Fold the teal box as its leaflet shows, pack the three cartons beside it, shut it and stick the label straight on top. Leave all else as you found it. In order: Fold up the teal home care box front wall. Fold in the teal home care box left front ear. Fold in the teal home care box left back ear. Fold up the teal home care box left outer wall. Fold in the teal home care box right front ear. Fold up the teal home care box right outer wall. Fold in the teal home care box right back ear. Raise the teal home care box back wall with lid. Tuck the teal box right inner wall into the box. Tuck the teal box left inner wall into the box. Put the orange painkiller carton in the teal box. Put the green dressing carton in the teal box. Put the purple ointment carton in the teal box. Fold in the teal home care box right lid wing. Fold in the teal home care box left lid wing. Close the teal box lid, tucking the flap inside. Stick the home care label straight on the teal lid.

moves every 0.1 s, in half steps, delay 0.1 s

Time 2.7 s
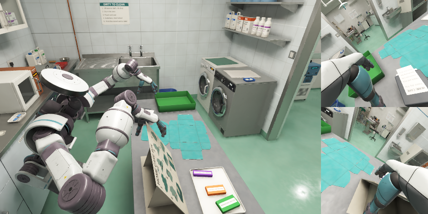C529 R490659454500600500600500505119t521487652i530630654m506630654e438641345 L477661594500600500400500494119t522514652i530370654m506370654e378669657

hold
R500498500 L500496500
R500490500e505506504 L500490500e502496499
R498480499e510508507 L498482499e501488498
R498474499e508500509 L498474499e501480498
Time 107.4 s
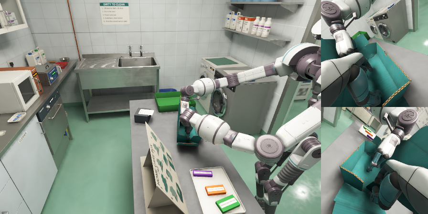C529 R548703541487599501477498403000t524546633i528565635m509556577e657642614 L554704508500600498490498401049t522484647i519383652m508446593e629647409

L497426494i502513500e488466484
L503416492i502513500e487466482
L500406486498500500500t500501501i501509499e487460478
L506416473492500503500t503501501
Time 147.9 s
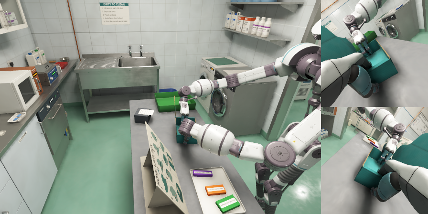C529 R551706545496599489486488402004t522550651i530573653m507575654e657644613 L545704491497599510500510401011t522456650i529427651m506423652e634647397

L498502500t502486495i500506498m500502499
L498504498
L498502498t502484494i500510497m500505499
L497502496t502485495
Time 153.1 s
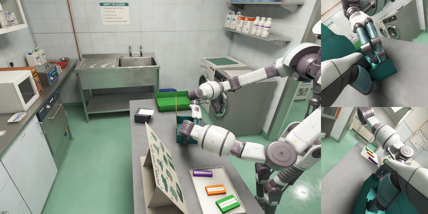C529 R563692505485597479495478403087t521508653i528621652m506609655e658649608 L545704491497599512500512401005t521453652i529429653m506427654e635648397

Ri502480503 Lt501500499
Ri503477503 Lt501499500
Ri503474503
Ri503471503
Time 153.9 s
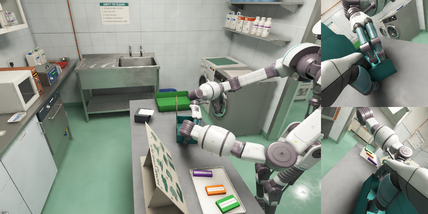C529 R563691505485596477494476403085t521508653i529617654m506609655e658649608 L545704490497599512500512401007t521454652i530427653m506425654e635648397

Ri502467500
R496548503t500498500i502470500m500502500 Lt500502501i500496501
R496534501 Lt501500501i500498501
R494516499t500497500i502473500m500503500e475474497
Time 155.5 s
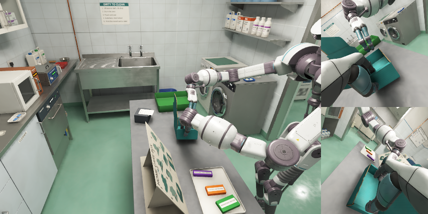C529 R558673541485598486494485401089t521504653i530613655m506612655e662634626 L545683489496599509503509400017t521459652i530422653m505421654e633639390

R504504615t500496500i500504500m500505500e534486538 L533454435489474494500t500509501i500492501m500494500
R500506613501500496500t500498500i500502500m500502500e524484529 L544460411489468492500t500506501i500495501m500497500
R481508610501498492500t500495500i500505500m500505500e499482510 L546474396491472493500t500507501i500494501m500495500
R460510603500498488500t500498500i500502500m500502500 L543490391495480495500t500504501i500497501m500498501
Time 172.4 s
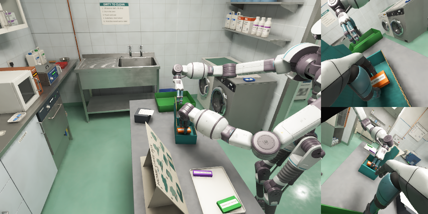C529 R544674585500599486496486401119t522486652i530629654m506630655e651623621 L547698515500600501509501400041t521474653i530413655m506412655e627645412

L500530500
L500518500
hold
hold
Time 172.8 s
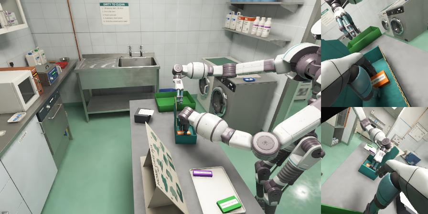C529 R544674586500599486496486401119t522486652i530629654m506630655e651623620 L547704516500600501509501400041t521474653i530413655m506412655e628646413

hold
L498502500
hold
hold
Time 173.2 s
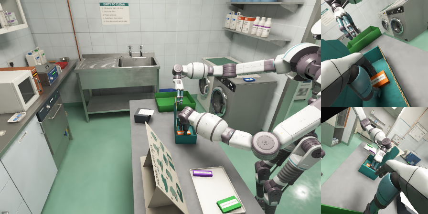C529 R544675586500599486496486401119t522486652i530629654m506630655e651624621 L547704516500600501509501400041t521474653i530413655m506412655e627646413

hold
L500500500
hold
hold
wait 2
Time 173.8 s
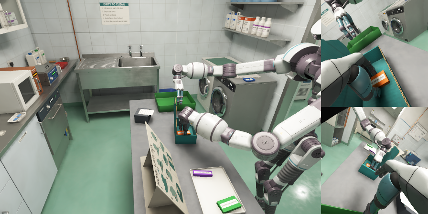C529 R544674586500599486496486401119t522486652i530629654m506630655e651624621 L547704516500600501509501400041t521474653i530413655m506412655e627646413

Lt501493499i499505499m500502499
Lt501494499i499504499
Lt500497500i500502500m500501500
Lt500501500i501500500m500499500
Li501499500
Lt500501500i500499500m500499500
Li500499500m500499500
Lt500501500i500498500m500498500
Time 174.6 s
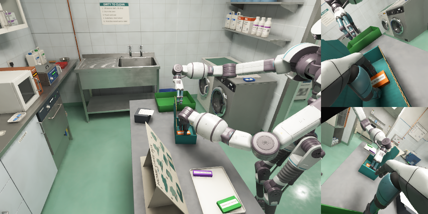C529 R544674586500599486496486401119t522486652i530629654m506630655e651624621 L547704516500600501509501400046t521476653i530411655m506410655e627646413

Lt500503500i500497500m500496500
Lt500504500m500497500
Lt500503500
Lt501500500i500501500m500501500
Lt500502500i500496500m500497500
Lt500503500i500495500m500496500
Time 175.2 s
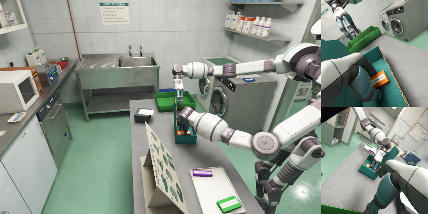C529 R544674586500599486496486401119t522486652i530629654m506630655e651624621 L547704516500600501509501400051t521479653i530409655m506408655e627646413

Lt500503500
Lt500499500i500500499m500500499
Lt500502500i499498500m500498500
Lt500503500i499497500m500497500
hold
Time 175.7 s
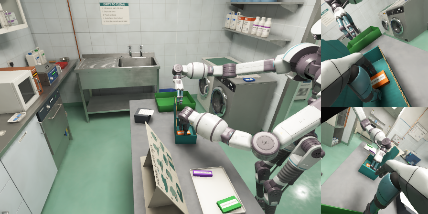C529 R544674586500599486496486401119t522486652i530629654m506630655e651624621 L547704516500600501509501400058t521482653i530404655m506403654e627646413

Lt500501500
hold
hold
L500490500
L502472500
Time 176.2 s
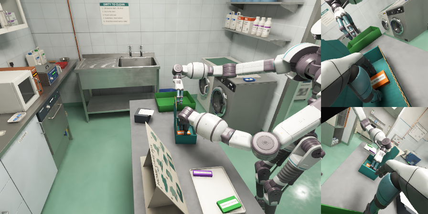C529 R544675586500599486496486401119t522486652i530629654m506630655e651624621 L547703516500600501509501400062t521484653i529401655m506401654e627646412

L503450495i500499500m500499500
L505432491
L504416485
L504404475
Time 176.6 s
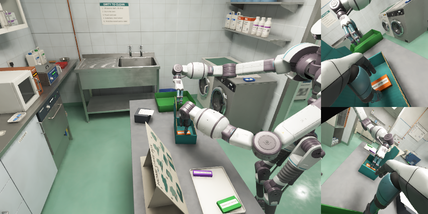C529 R544674586500599486496486401119t522486652i530629654m506630655e651624621 L547689514499600501509501400063t521483653i529401655m506400654e626641408

L507416452500494498500
L509440424500490498500e514474427
L510464402500486498500e528482411
L510480385500484498500e539488407
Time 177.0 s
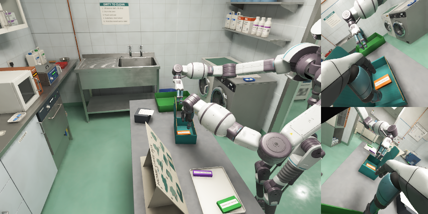C529 R544675586500599486496486401119t522486652i530629654m506630655e651624621 L549674499499600501516501401063t521483653i529401655m506400654e629636393

L513490381498484498500t500501500i500499500e547490406
L515490381498484498500e552486410
L522494384500488498500e556486411
L528496385500492500500
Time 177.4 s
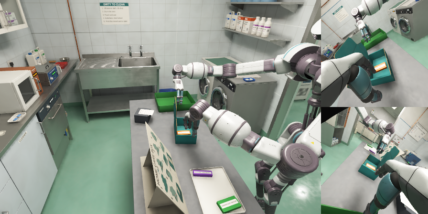C529 R544674586500599486496486401119t522486652i530629654m506630655e651623621 L553672473500600501527501404064t521484653i529400655m506400654e640633373

L534502386500494500500m500499500
L538502387500496498500
L542504387500498498500
L544506387
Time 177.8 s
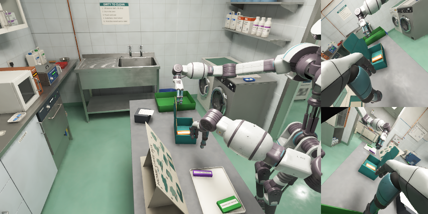C529 R544674586500599486496486401119t522486652i530629654m506630655e651624621 L561672448499600501530501405064t521484653i529400655m506399654e656629355

L543504389t500501500
L543502389e573456433
L543504389500498498500
L542504387
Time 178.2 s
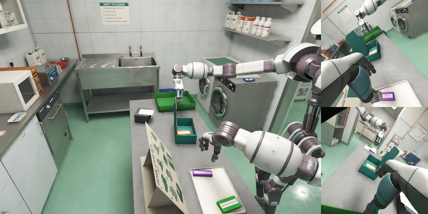C529 R544674586500599486496486401119t522486652i530629654m506630655e651624621 L571673423499600501531501405065t521485653i529400655m506399654e672621340

L545506389i500499500m500499500
L543504389502500500500
L543506389
L543510389500498498500
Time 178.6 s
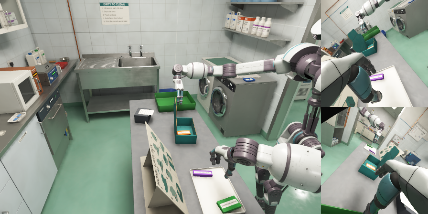C529 R544674586500599486496486401119t522486652i530629654m506630655e651624621 L579674402499600502531502405066t521485653i530399655m506399654e685612332

L539526404t500501500
L529544423
L519564451500500500500
L509578477
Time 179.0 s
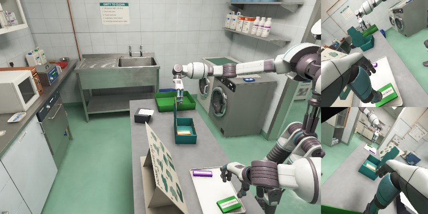C529 R544674586500599486496486401119t522486652i530629654m506630655e651624621 L587683381499600502532502405066t521486653i530399655m506399654e696602326

L501576494i500499500e491526507
L500560500
L498534500
L502516500
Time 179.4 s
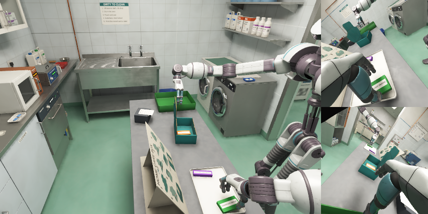C529 R544674586500599486496486401119t522486652i530629654m506630655e651624621 L588696381499600502532502405067t521486653i530398655m506399654e695607327

hold
hold
hold
hold
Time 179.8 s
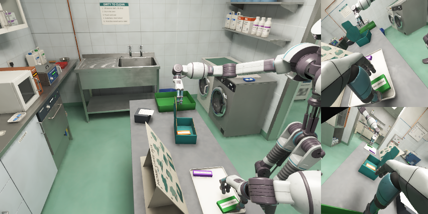C529 R544674586500599486496486401119t522486652i530629654m506630655e651624621 L588697380499600502532502405067t521486653i530398655m506399654e695607327

L498512500
L496524503
L495524509
L494516513
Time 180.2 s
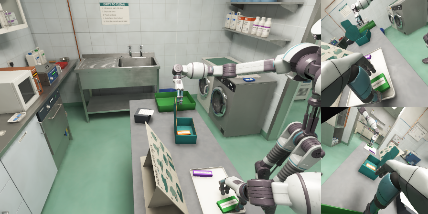C529 R544675586500599486496486401119t522486652i530629654m506630655e651624621 L587700381499600502532502405067t521486653i530398655m506399654e694609328

L494508517
L495506519
L496502513
hold
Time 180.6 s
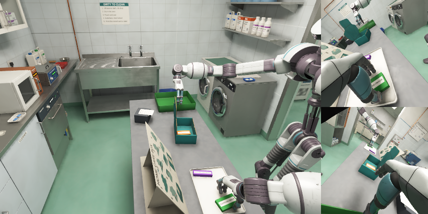C529 R544674586500599486496486401119t522486652i530629654m506630655e651624621 L586702385499600502532502405067t521486653i530398655m506399654e693613329

L500500500
hold
L500502498500498500500
L491506495500492500500
L486510490500488500500
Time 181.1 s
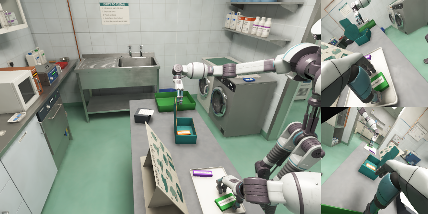C529 R544674586500599486496486401119t522486652i530629654m506630655e651624621 L585702384499600501535502406067t521486653i530398655m506399654e693613329

L491510493
L495504497
hold
Lt500498500i500501500m500502500
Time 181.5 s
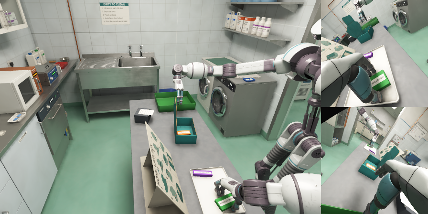C529 R544674586500599486496486401119t522486652i530629654m506630655e651624621 L584703383499600501537502407067t521486653i530398655m506399654e692613329

Lt500494500i500505500m500505500
Lt500491500i500508500m500508500
Lt500489500i500510500m500510500
Lt500496500i500505500m500505500
Lt500501500i500501500m501500500
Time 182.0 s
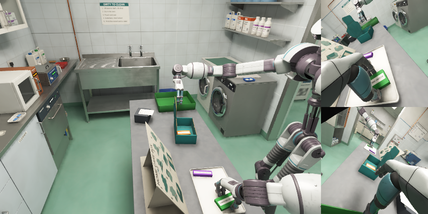C529 R544674586500599486496486401119t522486652i530629654m506630655e651624621 L584703383499600501537502407053t521479654i529406655m506406655e692613329

Lt500497499i500502499m500500499
Lt501493499i500504499m500501499
Lt501490499i500506499m500503499
hold
Lt500490499i500507499m500504500
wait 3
L500478500
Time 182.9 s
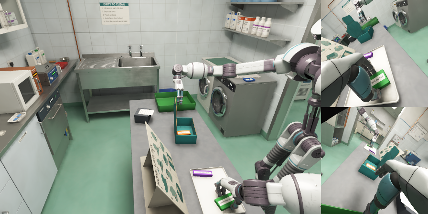C529 R544674586500599486496486401119t522486652i530629654m506630655e651624621 L584703383499600501537502407051t521479653i530407654m506407654e692613329

L500454500
L500424502
L499408506
L493406519
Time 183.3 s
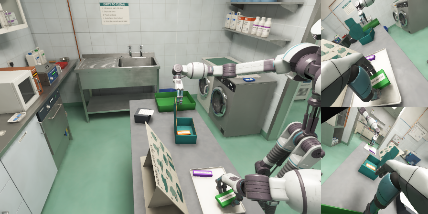C529 R544674586500599486496486401119t522486652i530629654m506630655e651624621 L584691383499600501537502407051t521479653i530407654m506407655e694606327

L486422540
L475448568
L467466592500502498500e451536523
L461484605500504498500e438548533
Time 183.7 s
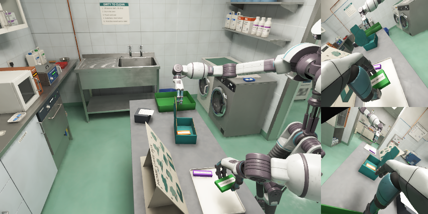C529 R544674586500599486496486401119t522486652i530629654m506630655e651624621 L580676395499600501537502407051t521479653i530407654m506407655e688609330

L459490611500504500500
L461496611
L461496611500504502500
L461494611
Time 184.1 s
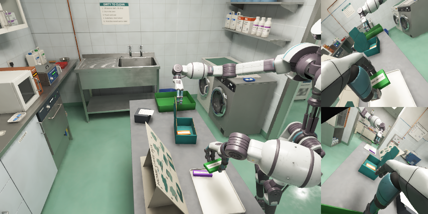C529 R544675586500599486496486401119t522486652i530629654m506630655e651624621 L571675418500600501535501406051t521479653i530407654m506407655e673621340

L459494611500502500500
L461494611498504500500e424532563
L460494613e425526565
L461494611500502502500e427524571
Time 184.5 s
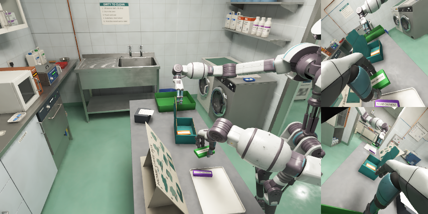C529 R544674586500599486496486401119t522486652i530629654m506630655e651624621 L564673440500600500533500406051t521479653i530407654m506407655e660627350

L463496610500504500500e430522575
L464494612500506502500
L470500613500506502500
L474500613500508502500
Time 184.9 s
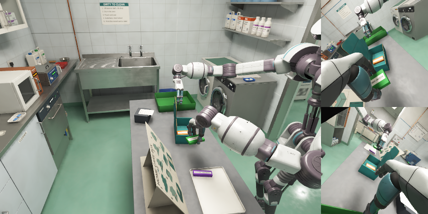C529 R544675586500599486496486401119t522486652i530629654m506630655e651624621 L554672468500600500529500404051t521479653i530407654m506407655e641633371

L478500614502512502500
L485504617502514502500
L489508617502516502500e452504590
L490512613502516502500
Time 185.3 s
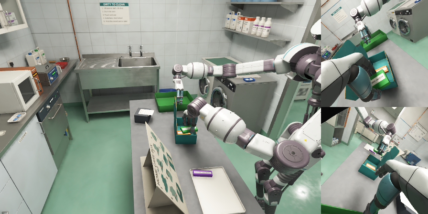C529 R544674586500599486496486401119t522486652i530629654m506630655e651624621 L550673490500600501522501402051t521479653i530407654m506407655e632635386

L489516603502514502500
L494542582500510500500t502491499
L496560555500508502500
L498574527
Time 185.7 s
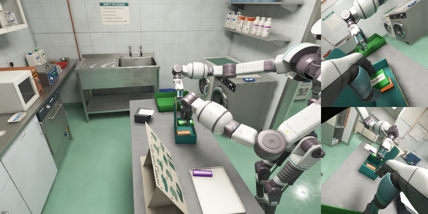C529 R544675586500599486496486401119t522486652i530629654m506630655e651624620 L548678512501600501511501401051t521479653i530407654m506407655e624637405

L499580506
L500568498
L500550500
L500538500
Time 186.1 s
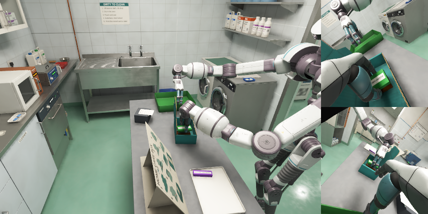C529 R544674585500599486496486401119t522486652i530629654m506630655e651623621 L547695516500600502509502400051t522479653i530407654m506407655e627644411

L502530500e502506502
L500516500
L500504498
Lt499490499m500503499
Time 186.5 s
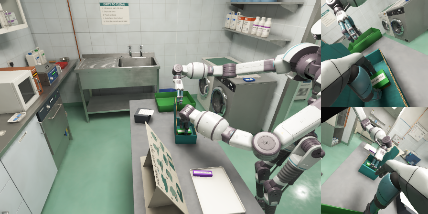C529 R544674586500599486496486401119t522486652i530629654m506630655e651623621 L547700516499600502509502400051t522479653i530407654m506407654e627645411

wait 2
Lt500492499i500505500
Lt500494500i500504500
Lt500498500i500501500m500501500
Lt500501500i500500499m500499500
Li500499500
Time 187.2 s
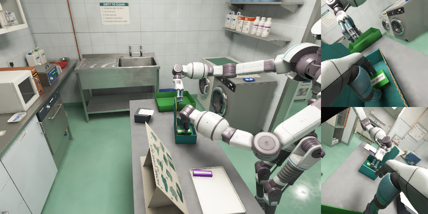C529 R544675586500599486496486401119t522486652i530629654m506630655e651624620 L548700516499600502509502400052t522479653i530407655m506407654e627645411

Lm500499500
Lt500501500i500499500m500499500
Lt500503500i500497500m500497500
L500500500m500496500
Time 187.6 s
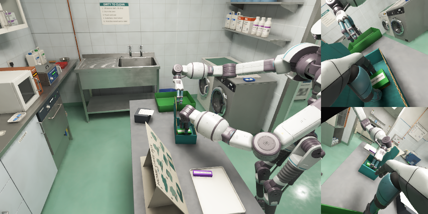C529 R544674586500599486496486401119t522486652i530629654m506630655e651623621 L548700516499600502509502400056t522481653i530404654m506405654e627645411

Lm500498500
Lm500499500
Li500499500m500499500
Lt500502500i500496500m500496500
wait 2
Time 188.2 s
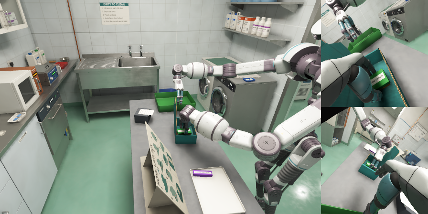C529 R544674586500599486496486401119t522486652i530629654m506630655e651623621 L548700516499600502509502400063t522484653i530400655m506400654e627645411

hold
Lt500504500i500497500m500497500
hold
hold
hold
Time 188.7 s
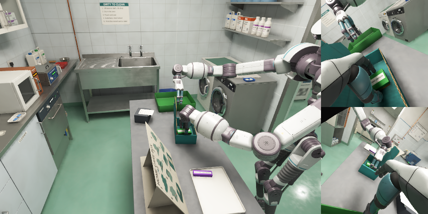C529 R544674586500599486496486401119t522486652i530629654m506630655e651623621 L548700516499600502509502400070t522487653i530397655m506397654e627645411

hold
L500496500t500499500i500501500m500501500
L500478500
L500456500t500498500i500502500m500502500
L499434494t500497500m500501500
